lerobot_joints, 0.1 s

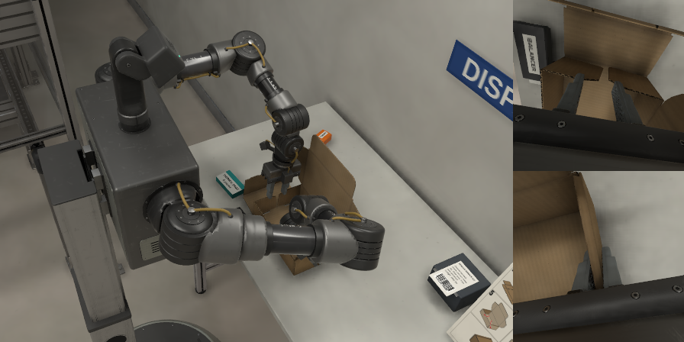R joints 78 20 -118 110 -58 -48 -9, 492 -146 914, 46 3 -89, 5 -100 0, 12. L joints 89 10 -116 94 -64 3 86, 470 95 963, -10 -1 -99, 99 5 -10, 41. Torso joints 884. Base. Camera -132 -946 2260, 32 63 -71, 91 -42 4
{"right_j1.pos": 78.0, "right_j2.pos": 20.5, "right_j3.pos": -117.8, "right_j4.pos": 109.6, "right_j5.pos": -58.4, "right_j6.pos": -47.8, "right_j7.pos": -8.9, "right_grip.pos": 11, "left_j1.pos": 89.2, "left_j2.pos": 10.3, "left_j3.pos": -116.2, "left_j4.pos": 94.1, "left_j5.pos": -63.9, "left_j6.pos": 3.4, "left_j7.pos": 86.1, "left_grip.pos": 38, "t1.pos": 884.2, "forward.pos": 0.0, "left.pos": 0.0, "turn_left.pos": 0.0}

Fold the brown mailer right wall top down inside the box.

{"right_j1.pos": 77.9, "right_j2.pos": 20.9, "right_j3.pos": -117.7, "right_j4.pos": 108.8, "right_j5.pos": -57.5, "right_j6.pos": -47.0, "right_j7.pos": -10.3, "right_grip.pos": 9, "left_j1.pos": 88.5, "left_j2.pos": 10.1, "left_j3.pos": -116.6, "left_j4.pos": 93.0, "left_j5.pos": -63.5, "left_j6.pos": 3.4, "left_j7.pos": 85.4, "left_grip.pos": 38, "t1.pos": 883.5, "forward.pos": 0.0, "left.pos": 0.0, "turn_left.pos": 0.0}
